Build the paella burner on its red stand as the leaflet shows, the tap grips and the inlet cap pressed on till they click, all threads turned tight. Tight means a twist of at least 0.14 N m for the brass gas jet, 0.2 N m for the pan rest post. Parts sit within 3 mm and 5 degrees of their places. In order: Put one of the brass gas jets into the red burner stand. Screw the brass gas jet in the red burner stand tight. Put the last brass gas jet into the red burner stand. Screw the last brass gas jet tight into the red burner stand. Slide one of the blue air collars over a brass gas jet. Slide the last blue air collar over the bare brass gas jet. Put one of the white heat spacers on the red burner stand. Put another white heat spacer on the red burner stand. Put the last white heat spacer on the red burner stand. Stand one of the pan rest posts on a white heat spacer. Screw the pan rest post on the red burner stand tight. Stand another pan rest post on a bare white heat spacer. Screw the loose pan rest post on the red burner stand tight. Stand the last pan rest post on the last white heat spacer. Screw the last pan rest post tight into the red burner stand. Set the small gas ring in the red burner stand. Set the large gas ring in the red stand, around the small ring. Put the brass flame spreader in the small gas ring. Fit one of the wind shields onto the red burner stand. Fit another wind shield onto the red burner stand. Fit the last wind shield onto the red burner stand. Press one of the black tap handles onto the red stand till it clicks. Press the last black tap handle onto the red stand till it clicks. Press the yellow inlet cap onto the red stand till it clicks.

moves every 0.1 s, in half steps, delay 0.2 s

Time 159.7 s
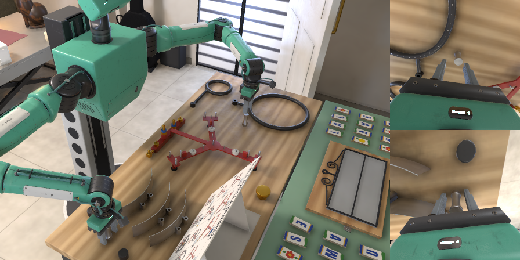C539 R438754426500600500452500412044e348677427 L567736583500600500452500412043e538677673

hold
R498498501
hold
hold
R498498501
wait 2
R500498500
R502498499500500500460
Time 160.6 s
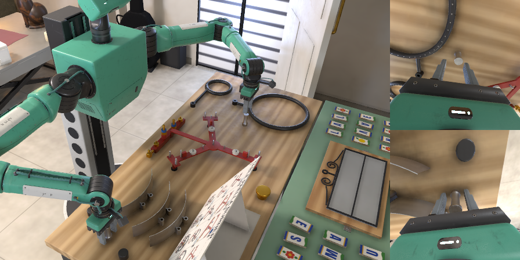C539 R438754426500600500452500412044e347677427 L567735583500600500452500412043e538677673

R502498499500500500460
R501498502500500500460
R499498503
hold
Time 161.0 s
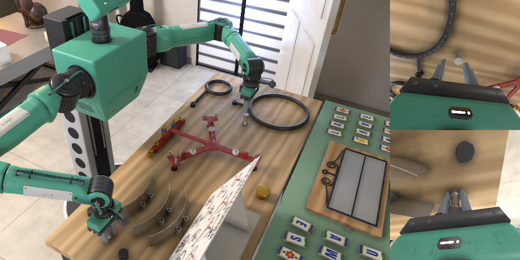C539 R438754425500600500452500412024e348677427 L567735583500600500452500412043e538677673

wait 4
R498474501
R498446501
R499420503500498500500
R504406507500494500500
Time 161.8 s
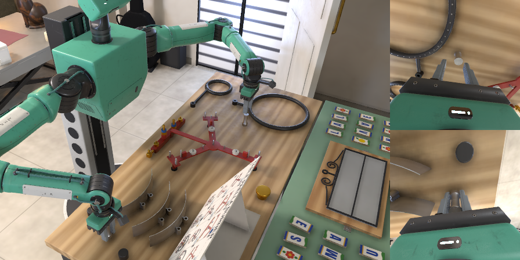C539 R438748425500600500452500412024e347676427 L567735583500600500452500412043e538677673

R523408522500478500500
R543424538498460501500
R563450554499452503500
R575472564501452502500
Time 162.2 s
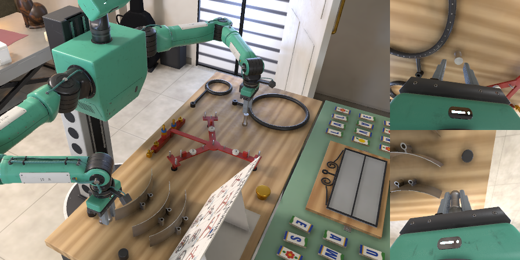C539 R441731428501600500463500407024e347676427 L567735583500600500452500412043e538677673

R578484569500452500500e605520471
R578492569500452500500
R578494569500452500500
R579498571502452499500
